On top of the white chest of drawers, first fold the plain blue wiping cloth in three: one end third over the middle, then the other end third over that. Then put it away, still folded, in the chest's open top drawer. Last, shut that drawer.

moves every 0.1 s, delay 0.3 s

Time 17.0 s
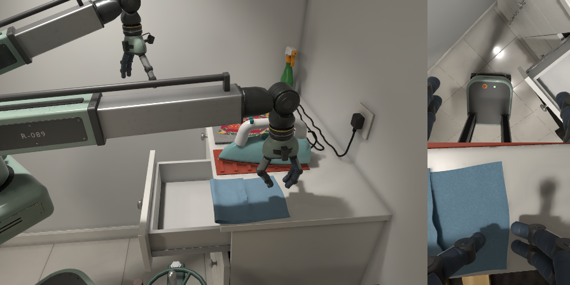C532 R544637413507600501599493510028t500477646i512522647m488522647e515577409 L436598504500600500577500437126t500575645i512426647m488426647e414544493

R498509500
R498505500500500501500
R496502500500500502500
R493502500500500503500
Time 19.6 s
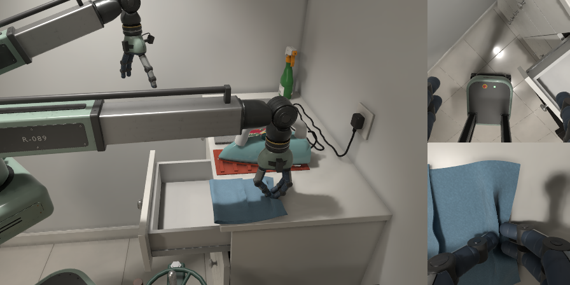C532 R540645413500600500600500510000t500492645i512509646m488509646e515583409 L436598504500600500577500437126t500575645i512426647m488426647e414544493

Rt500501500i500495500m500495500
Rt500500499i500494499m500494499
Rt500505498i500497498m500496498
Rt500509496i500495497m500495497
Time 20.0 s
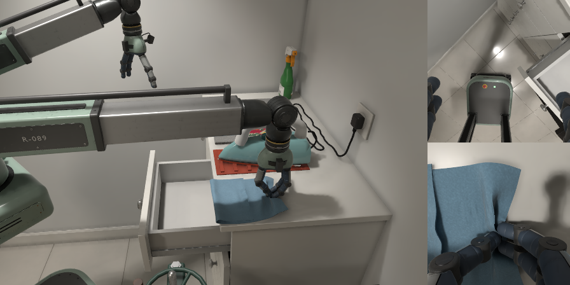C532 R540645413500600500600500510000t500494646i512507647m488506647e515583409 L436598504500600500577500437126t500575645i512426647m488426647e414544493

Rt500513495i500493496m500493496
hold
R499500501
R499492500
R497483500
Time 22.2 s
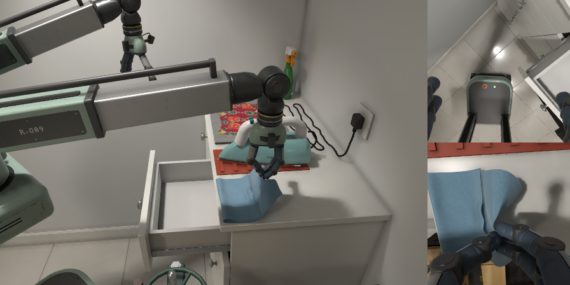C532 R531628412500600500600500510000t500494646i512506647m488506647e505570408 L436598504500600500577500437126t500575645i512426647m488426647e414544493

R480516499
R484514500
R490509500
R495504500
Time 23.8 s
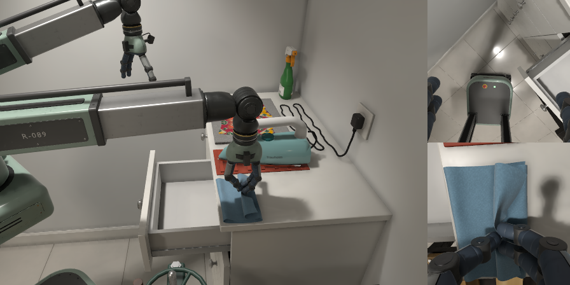C532 R519638411500600500600500510004t500489645i512510646m488510646e495578407 L436598504500600500577500437126t500575645i512426647m488426647e414544493

Rt500499500i500502500m500502500
hold
R500500501500500504500
R501502501499500508500
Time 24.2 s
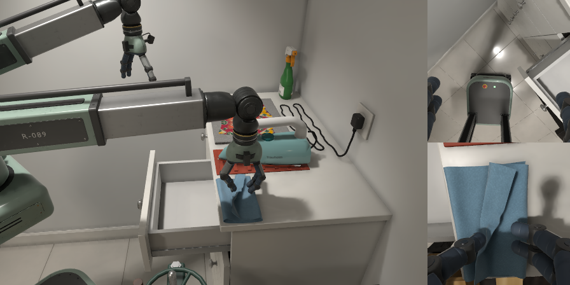C532 R519638411500600500600500510028t500477645i512522646m488522646e495578407 L436598504500600500577500437126t500575645i512426647m488426647e414544493

R503504501499500513500
R503505500499500517500
R502505500499500519500
R500505500498500518500
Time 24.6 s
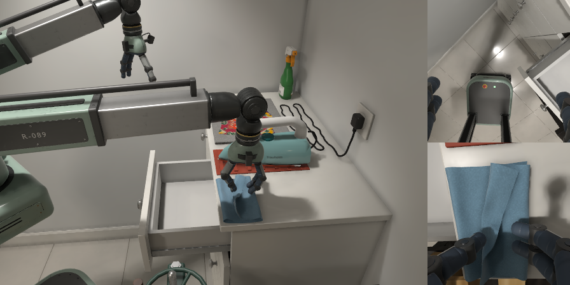C532 R520639411492600499599508510028t500477645i512522646m488522646e500578407 L436598504500600500577500437126t500575645i512426647m488426647e414544493

R493503500499500513500
R485501499499500508500
R479499498500500504500
R477499498500500503500
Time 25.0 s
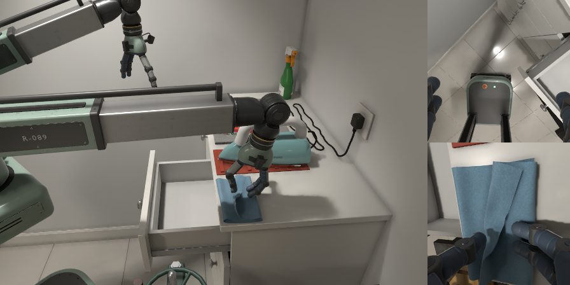C532 R520641411472596497596528509028t500477645i512522646m488522646e510581408 L436598504500600500577500437126t500575645i512426647m488426647e414544493

R477498499
R477497499
R476495499
R475494499
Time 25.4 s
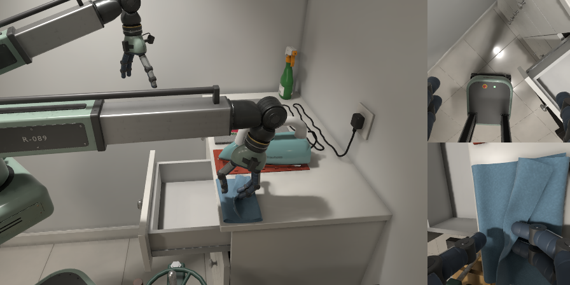C532 R513641410467594497594533509028t500477645i512522646m488522646e509583408 L436598504500600500577500437126t500575645i512426647m488426647e414544493

R475491500501497499500
R477489501502492496500
R483486505505482492500
R491484509508472488500
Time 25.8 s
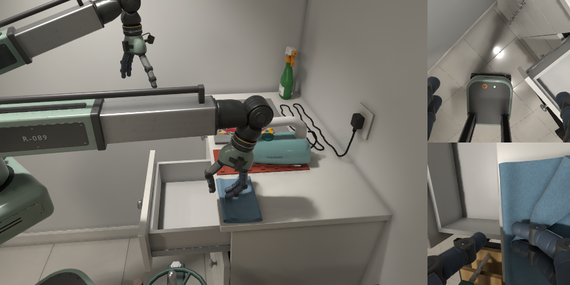C532 R504640410467594497594533509028t500477645i512522646m488522646e501582407 L436598504500600500577500437126t500575645i512426647m488426647e414544493

R503486514510459488500
R514489518510450489500
R522493521509444491500
R525494522508443492500
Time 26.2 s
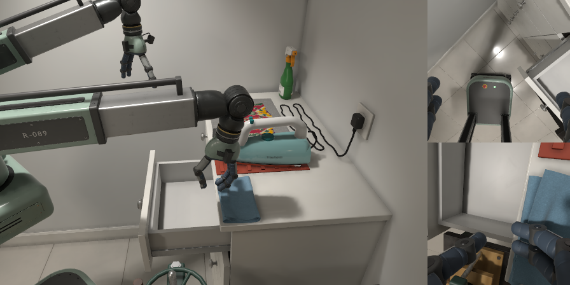C532 R499635412478597497591522534028t500477645i512522646m488522646e490577408 L436598504500600500577500437126t500575645i512426647m488426647e414544493

R526495522506442493500
R525495522504443493500
R521496519502451493500
R516497514501462494500
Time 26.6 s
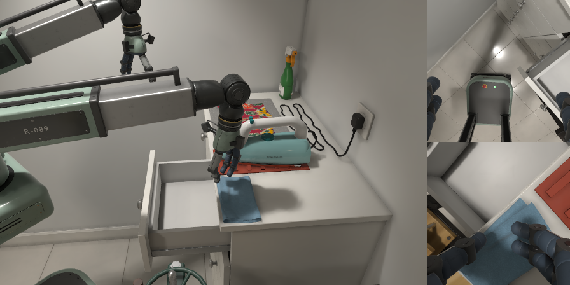C532 R507633419490600498550507586028t500477645i512522646m488522646e488574413 L436598504500600500577500437126t500575645i512426647m488426647e414544493

R509498508500477497500
hold
R501499501
hold
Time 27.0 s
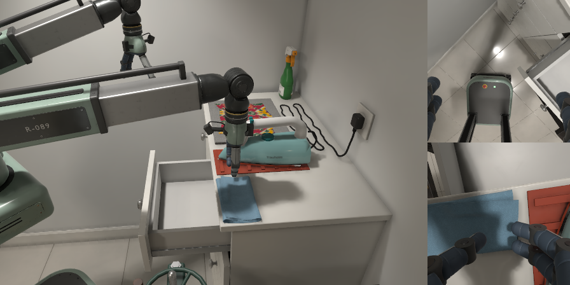C532 R515632425500600497495503600028t500477645i512522646m488522646e491572419 L436598504500600500577500437126t500575645i512426647m488426647e414544493

hold
R499509501t500492500i500508500m500508500
R499519503
R498524503t500493500
R499521503
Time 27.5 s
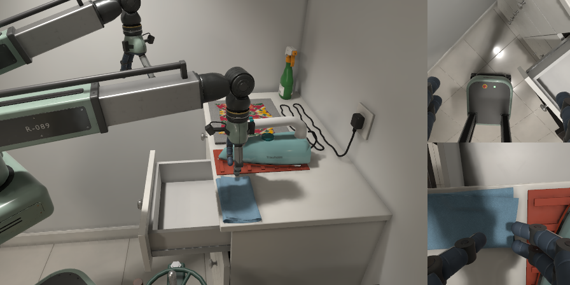C532 R515632426500600497490503599028t500477645i512522646m488522646e491572420 L436598504500600500577500437126t500575645i512426647m488426647e414544493

R499517501
R499514501
R499512500
R499510500
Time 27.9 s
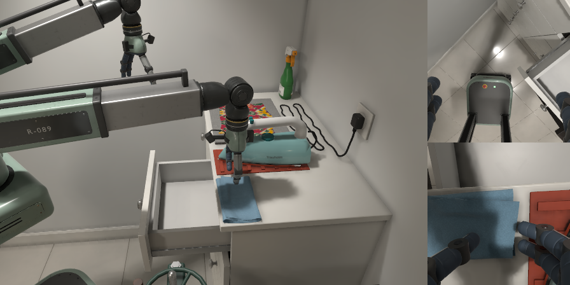C532 R515640427500600497490503600043t500470645i512530646m488530646e491579421 L436598504500600500577500437126t500575645i512426647m488426647e414544493

R500506500
hold
hold
hold
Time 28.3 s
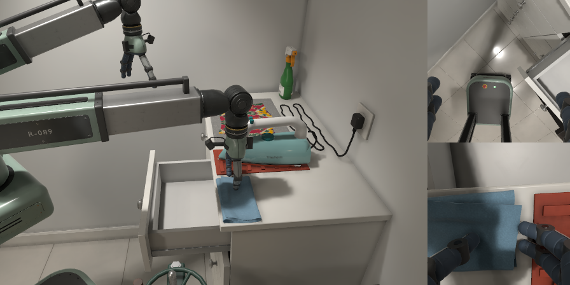C532 R515645427500600497491503600044t500469645i512530646m488530646e491583421 L436598504500600500577500437126t500575645i512426647m488426647e414544493

Rt500505500i500496501m500496501
hold
hold
Rt500505500i500495500m500495500
Rt500505500i500494500m500494500
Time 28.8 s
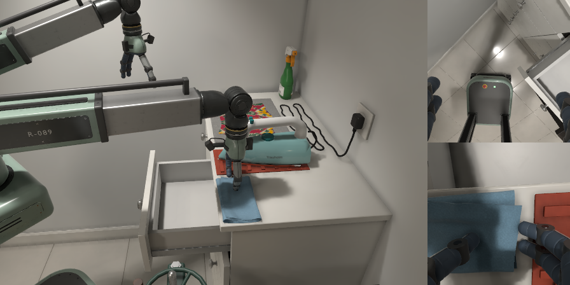C532 R515645427500600497490503600041t500471645i512529647m488529646e491583421 L436598504500600500577500437126t500575645i512426647m488426647e414544493

R499502499t500505500
Rt500505500i500494500m500494500
Rt500505500i500494500m500494500
Rt500505500i500494500m500494500
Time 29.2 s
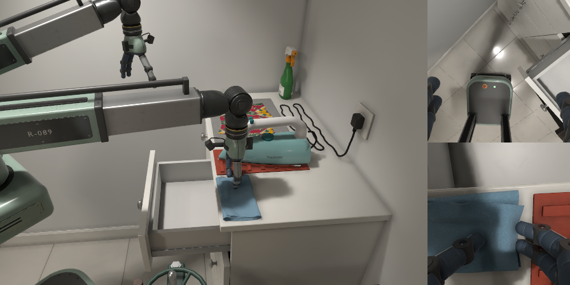C532 R515645427500600498490502600032t500476645i512525647m488525647e491583421 L436598504500600500577500437126t500575645i512426647m488426647e414544493

Rt500505500i500494500m500494500
R500502500500500500500t500505500i500494500m500494500
Rt500505500i500494500m500494500
Rt500504500i500494500m500494500
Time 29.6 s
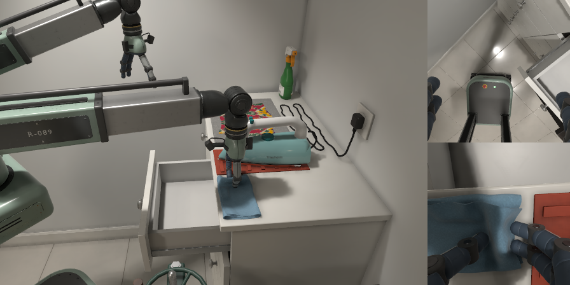C532 R515645427500600497491503600021t500482645i512520647m488520647e491583421 L436598504500600500577500437126t500575645i512426647m488426647e414544493

Rt500504501i500494500m500494500
Rt500504501i500494500m500494500
Rt500505500i500494499m500494499
Rt500499499i500494499m500493499
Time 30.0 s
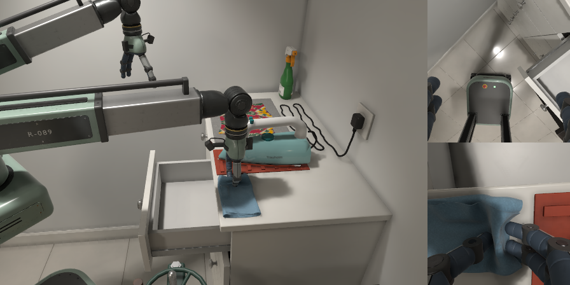C532 R515645427500600497491503600011t500486645i512514647m488514647e491583421 L436598504500600500577500437126t500575645i512426647m488426647e414544493

Ri500494499m500493499
Rt500498500i500494500
Ri500494500m500494500
Rt500499501i500494500m500494500
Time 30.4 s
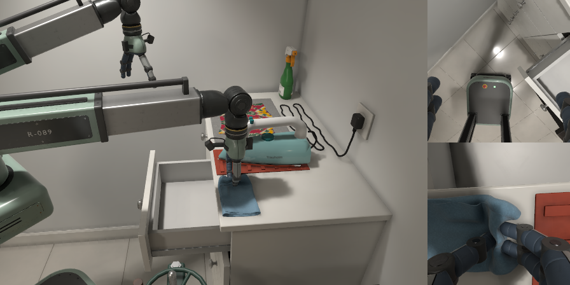C532 R515645427500600497491503600003t500488645i512508647m488509647e491583421 L436598504500600500577500437126t500575645i512426647m488426647e414544493

Rt500501500i500498499m500498499
Rt500507498i500494497m500494497
Rt500512495i500490495m500490495
Rt500515494i500488494m500488494
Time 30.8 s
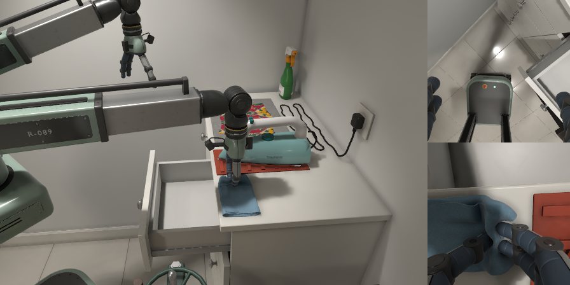C532 R515645427500600497490503600002t500486646i512505648m488506648e491583421 L435598504500600500577500437126t500575645i512426647m488426647e414544493

R499501500
R499499500
R500493499t500513495
R500486497
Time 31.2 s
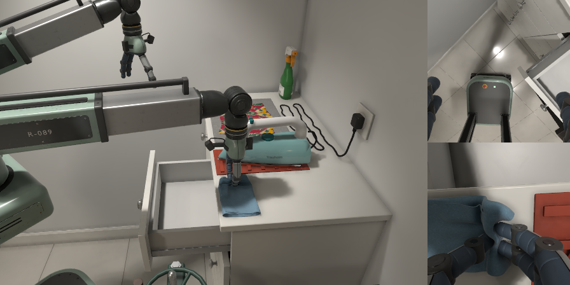C532 R515645427500600497491503600000t500488645i512504647m488504647e491583421 L436598504500600500577500437126t500575645i512426647m488426647e414544493

R499479496
R498475495
R496469494
R494462493501500500500
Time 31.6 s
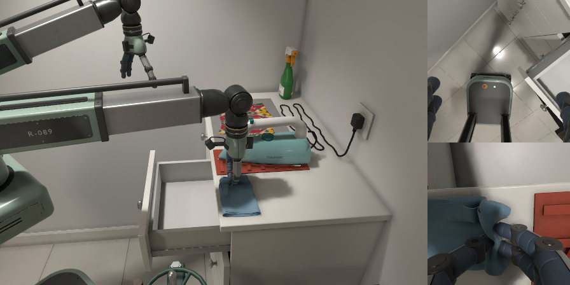C532 R515643426500600497491503600000t500488645i512504647m488504647e491581421 L436598504500600500577500437126t500575645i512426647m488426647e414544493

R490457492
R485456492502500500500
R476462493
R467470494
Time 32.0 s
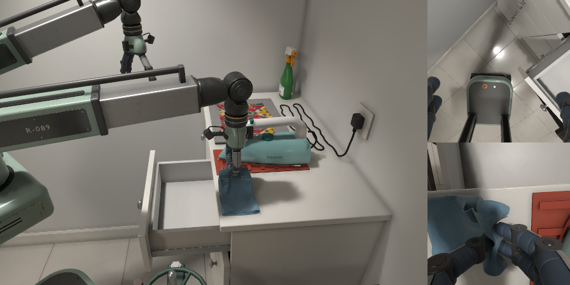C532 R514633424500600498491502600000t500488645i512504647m488504647e490573419 L436598504500600500577500437126t500575645i512426647m488426647e414544493

R460480496
R457487498
R460492499
R466495499
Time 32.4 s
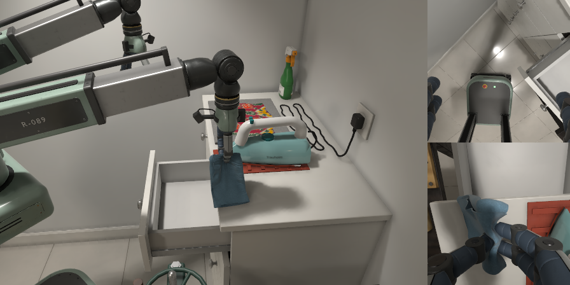C532 R505618421500600500491500600000t500488645i512504647m488504647e479560414 L436598504500600500577500437126t500575645i512426647m488426647e414544493

R479497499
R490498500
hold
hold
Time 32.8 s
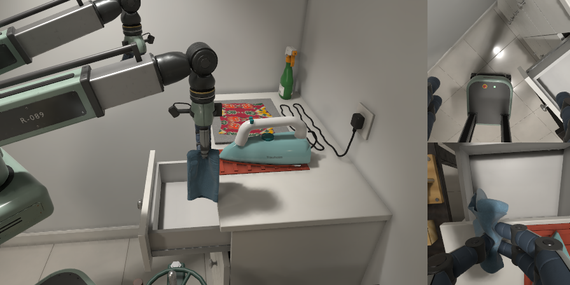C532 R493616420500600500491500600000t500488645i512504647m488504647e469559413 L436598504500600500577500437126t500575645i512426647m488426647e414544493

hold
hold
hold
hold
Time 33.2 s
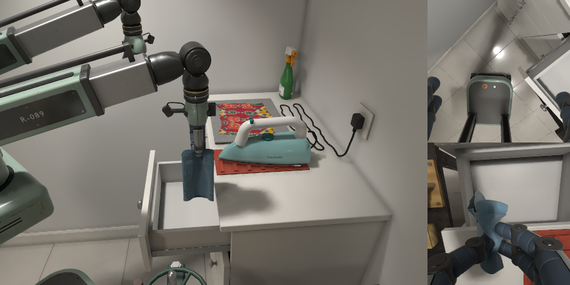C532 R490615420500600500491500600000t500488645i512504647m488504647e467559413 L436598504500600500577500437126t500575645i512426647m488426647e414544493

hold
hold
hold
hold
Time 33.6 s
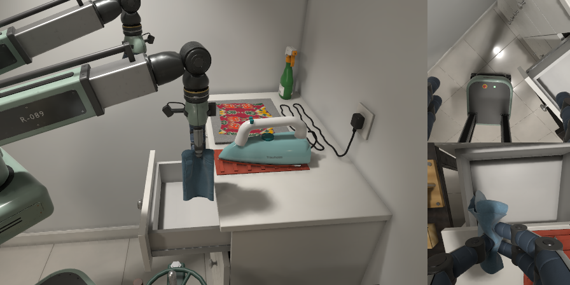C532 R490615420500600500491500600000t500488645i512504647m488504647e467559413 L436598504500600500577500437126t500575645i512426647m488426647e414544493

hold
hold
hold
hold
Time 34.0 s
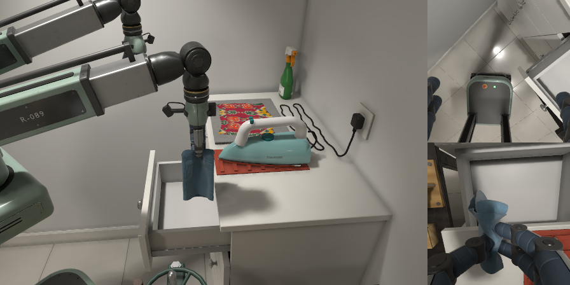C532 R490615420500600500491500600000t500488645i512504647m488504647e467559413 L436598504500600500577500437126t500575645i512426647m488426647e414544493

hold
hold
R489505500
R479512501
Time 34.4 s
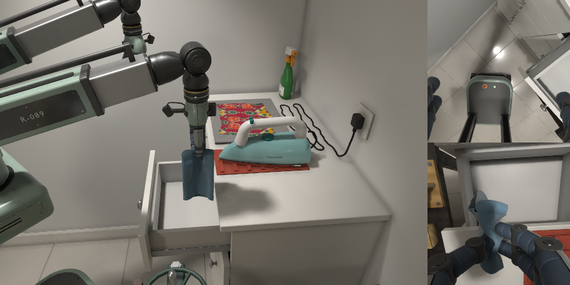C532 R490615420500600500491500600000t500488645i512504647m488504647e467559413 L436598504500600500577500437126t500575645i512426647m488426647e414544493

R473521501
R474529501
R481539501
R488545501
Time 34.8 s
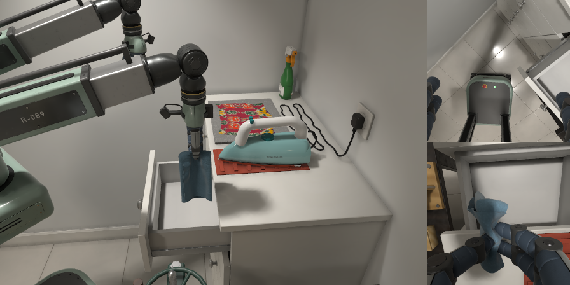C532 R487617420500600500491500600000t500488645i512504647m488504647e464561413 L436598504500600500577500437126t500575645i512426647m488426647e414544493

R495549501
R498550502
R499548505
R499544509
